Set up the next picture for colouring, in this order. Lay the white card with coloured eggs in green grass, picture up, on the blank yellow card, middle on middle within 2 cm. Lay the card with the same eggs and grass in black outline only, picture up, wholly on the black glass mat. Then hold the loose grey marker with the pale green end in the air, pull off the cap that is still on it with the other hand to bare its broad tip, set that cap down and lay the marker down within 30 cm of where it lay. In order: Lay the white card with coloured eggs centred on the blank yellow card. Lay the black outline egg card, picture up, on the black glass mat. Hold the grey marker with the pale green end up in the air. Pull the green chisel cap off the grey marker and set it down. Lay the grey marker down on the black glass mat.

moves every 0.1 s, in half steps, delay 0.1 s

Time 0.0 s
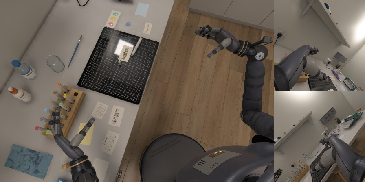C571 R569655354404506471471488595096t515488623i521606624m504606625r487607622l472604602e639711289 L447650277521509597593528478096t515512623i521394624m504394625r487393622l472396602e490712178

hold
Rm500498500
Ri498500500m500481499r500489501l500498501
Ri496500500m500456485r500458494l502476507
Ri495500500m502446462r502437467l506446496
Rm502460457r503451448l507440468
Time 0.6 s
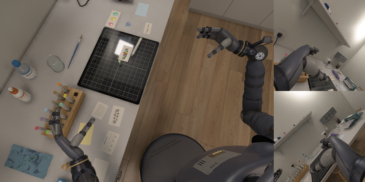C571 R569655354404506471471488595080t515488623i517606624m504560608r488561612l474575609e639711289 L447650277521509597593528478096t515512623i521394624m504394625r487393622l472396602e490712178

R500500500i498500500m502484470l505463455
Rl501490466
Rm500499494l500500486
Rt500501500i500499500m500500496r500501495l500501494
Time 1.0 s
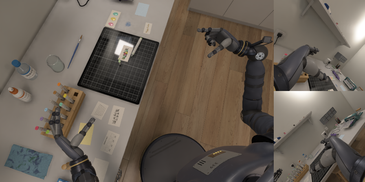C571 R569655354404506471471488595072t515488623i515605624m506544577r490539571l478538563e639711289 L447650277521509597593528478096t515512623i521394624m504394625r487393622l472396602e490712178

R494502502501500497500t500509501i500491501 L495500498
R487504505505500496500t500514501i500488501 L486500492
R474510510511498489500t500515501i500485501r500500499 L470500484
R458518514519496482500t500513500i500486500 L452500476
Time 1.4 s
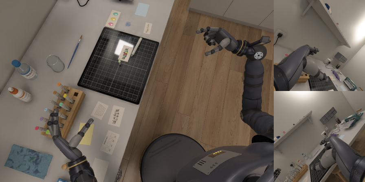C571 R567656355405509471470486594055t515499624i515594625m506544575r490540566l479539560e639710289 L445650276521509597594527478096t515512623i521394624m504394625r487393622l472396602e489711177

R447524519523496476500t500513500i500487500 L439500470
R442524521525496475500t500513500i500488500 L436500469
R440524521525496475500t500512500i500488500 L449498475
R440526521525496475500t500510500i500488500 L467498483
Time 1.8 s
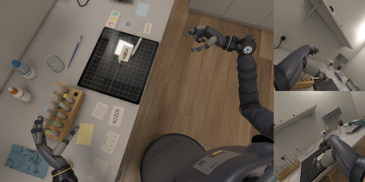C571 R554662360410533471462475589027t515517624i515575625m506544575r490540566l479539560e636706299 L431650269521509597593528478096t515512623i521394624m504394625r487393622l472396602e483705168

R440526521527496475500t500509500i500495500e473484534 L482500492
R440526521527496475500t500507500i500496500
R439526520525498475500t500503500i499497500
R439526520525498475500t500502499i500496499
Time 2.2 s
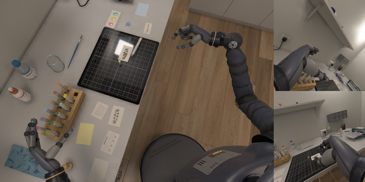C571 R541669364419554477454466582015t515526625i515568625m506544575r490540566l479539560e630702306 L429650268521509597593528478096t515512623i521394624m504394625r487393622l472396602e482704168

R439526520525496475500t501512497i502487497m500500497r500500498l500501498
R439526520525496475500t500504499i500496499m500500499r500500499l500500499
R439526520527496475500t501509498i501492498m500500498r500500498l501500498
R436526518527496475500t499494502i498506502m500500502r500500501l501500501e470470533
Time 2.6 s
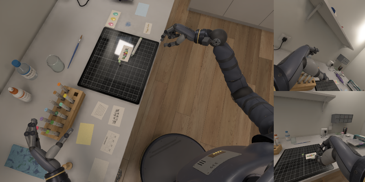C571 R528675369432572487444461573004t516533623i516560624m506544573r490540565l479539558e623697313 L429650268521509597594528478096t515512623i521394624m504394625r487393622l472396602e482704168

R436526518525496475500i499506502l500500501e481460540
R439528520525498475500e487452544
R439528520525498475500e484448543
R438528518525496475500e477446539
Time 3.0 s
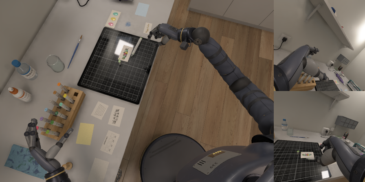C571 R515682374447585499435459564012t515527625i515565626m506544575r490540566l478539559e619687322 L429650268521509597594528478096t515512623i521394624m504394625r487393622l472396602e482704168

R438528518527496475500e468446534
R438528518527496475500e460446531
R438534518524496478500e454450525
R439540520519496482500e449454518
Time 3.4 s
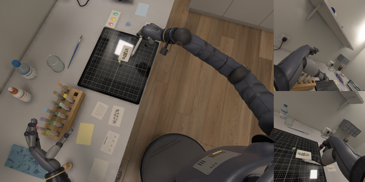C571 R502689378463592515425461554013t515527625i515566626m506544575r490540566l478539559e610675329 L429650268521509597594528478096t515512623i521394624m504394625r487393622l472396602e482704168

R441550519513498489500e449458513
R445560519508500493500e450462509
R456554515e457470504
R469536510e468480500
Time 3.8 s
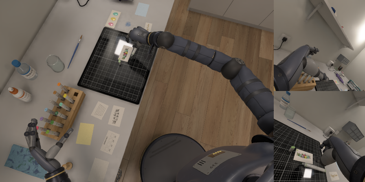C571 R491701382469593520422463551013t515527625i515566626m506544575r490540566l478539559e599667331 L429650268521509597594528478096t515512623i521394624m504394625r487393622l472396602e482704168

R485520506e483488500
hold
hold
hold
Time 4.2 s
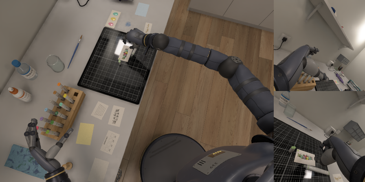C571 R489703383469593520422463551013t515527625i515566626m506544575r490540566l478539559e597666331 L429650268521509597594528478096t515512623i521394624m504394625r487393622l472396602e482704168

hold
R499510503
R500522504e496498500
R499538509e493494498
R501544513e489496498
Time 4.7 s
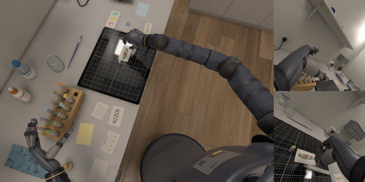C571 R489707384469593520422463551013t515527625i515566626m506544575r490540566l478539559e596665331 L429650268521509597593528478096t515512623i521394624m504394625r487393622l472396602e482704168

R500540511e488498496
R501526508e490498497
R501512504e496498500
hold
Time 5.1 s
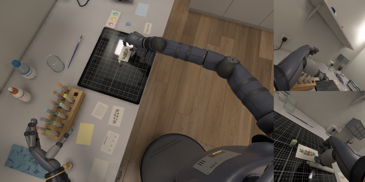C571 R489714386469593520422463551013t515527625i515566626m506544575r490540566l478539559e594665330 L429650268521509597594528478096t515512623i521394624m504394625r487393622l472396602e482704168

R500500500
hold
R500500500
R500504500
R500510500e497498499
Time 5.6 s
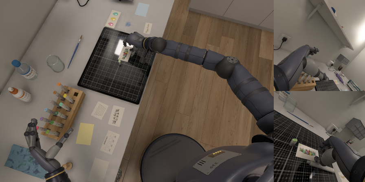C571 R489714386469593520422463551013t515527625i515566626m506544575r490540566l478539559e594665330 L429650268521509597594528478096t515512623i521394624m504394625r487393622l472396602e482704168

R500512500e496494501
R500514500e496496500
R500518500e497498499
R499502503 L499502503
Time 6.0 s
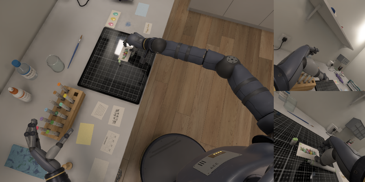C571 R489715386468593520422462551010t515530624i515566626m506544575r490540566l478539559e593664331 L429650268521509597593528478096t515512623i521394624m504394625r487393622l472396602e482704168

R501500502t501496501
hold
Rt500497500
Rt500496500
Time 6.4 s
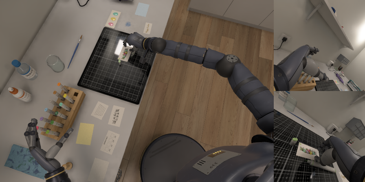C571 R489715386469593520422463551011t515529624i515566626m506544575r490540566l478539559e593663331 L429650268521509597594528478096t515512623i521394624m504394625r487393622l472396602e482704168

hold
R498502501
Re500508496
R504500499t500497501
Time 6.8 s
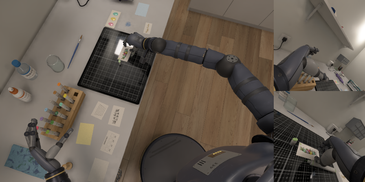C571 R489715386469593520422463551012t515527624i515566626m506544575r490540566l478539559e593663331 L429650268521509597593528478096t515512623i521394624m504394625r487393622l472396602e482704168

R514498492
R527496487
R545496482
R557498482t499500500
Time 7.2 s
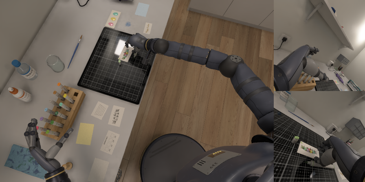C571 R494715384469593520422463551015t515525625i515566626m506544575r490540566l478539559e601665332 L429650268521509597594528478096t515512623i521394624m504394625r487393622l472396602e482704168

R563500486t500502500
R562500493
R562500504
R561500513
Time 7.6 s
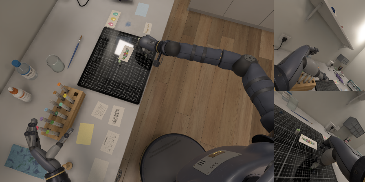C571 R508714382469593521422463551013t515527625i515566626m506544575r490540566l478539559e616666333 L429650268521509597593528478096t515512623i521394624m504394625r487393622l472396602e482704168

R560500522
R554498528
R541500527
R525498520
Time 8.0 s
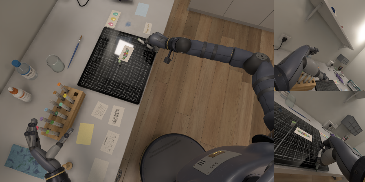C571 R518714387469593520422463551013t515527625i515566626m506544575r490540566l478539559e624663334 L429650268521509597593528478096t515512623i521394624m504394625r487393622l472396602e482704168

R507484506
R488474496
R456470492
R426474492
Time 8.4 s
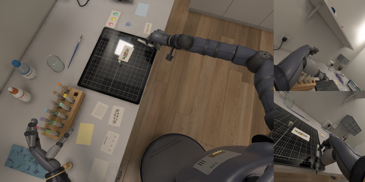C571 R518711388469593520422463551013t515527625i515566626m506544575r490540566l478539559e625661335 L429650268521509597593528478096t515512623i521394624m504394625r487393622l472396602e482704168

R405484494
R398492497
R399494499
R399496499
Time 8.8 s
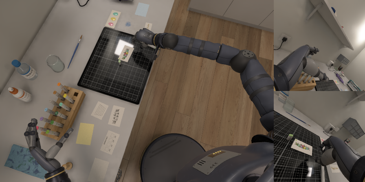C571 R495708387469593520422463551013t515527625i515566626m506544575r490540566l478539559e602659334 L429650268521509597594528478096t515512623i521394624m504394625r487393622l472396602e482704168

R398496497
R402496497
R426498499
R453498501
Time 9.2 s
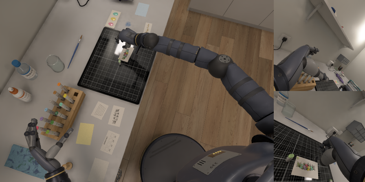C571 R475707386469593520422463551013t515527625i515566626m506544575r490540566l478539559e578658326 L429650268521509597594527478096t515512623i521394624m504394625r487393622l472396602e482704168

R480498504
hold
R501500502
hold
R500502500
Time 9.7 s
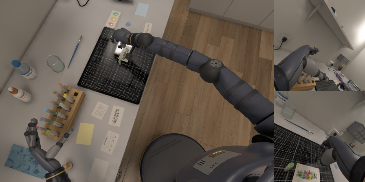C571 R473707386469593520422463551013t515527625i515566626m506544575r490540566l478539559e573658323 L429650268521509597594528478096t515512623i521394624m504394625r487393622l472396602e482704168

R502512499500504500500
R506524500500510500500
R506536500501512502500
R506540500501512502500
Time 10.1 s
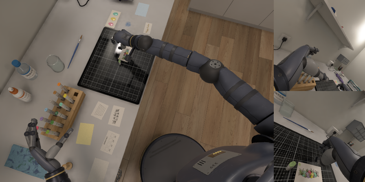C571 R474711387470593522426462555013t515527625i515566626m506544575r490540566l478539559e574659323 L429650268521509597594528478096t515512623i521394624m504394625r487393622l472396602e482704168

R504530499500508500500
R503514501
hold
hold
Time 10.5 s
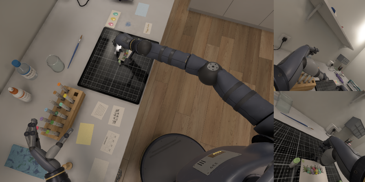C571 R474715386470593523428462558011t515528624i515566626m506544575r490540566l478539559e573661322 L429650268521509597593528478096t515512623i521394624m504394625r487393622l472396602e482704168

R500504500
hold
Rt500498500
R501504502500502500500
R504506499
R513506495t499497500
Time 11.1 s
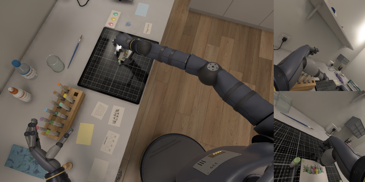C571 R474715386470593524428462558011t515529624i515566626m506544575r490540566l478539559e573661322 L429650268521509597594528478096t515512623i521394624m504394625r487393622l472396602e482704168

R526506490499500498500
R541506484t499495501
R550506480t499494501
R554506479
